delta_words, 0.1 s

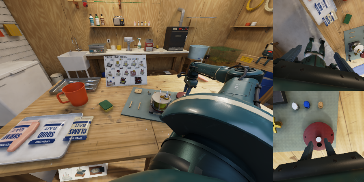R 393 421 584, 0 100 -1, 8 1 100, 37. L -251 -20 116, 0 100 0, 68 0 74, 110. Base. Head -47 35. Camera 492, 0 57 82, 100 0 0

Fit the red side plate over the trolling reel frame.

R left 1 down 3 tipaway 0 L right 0
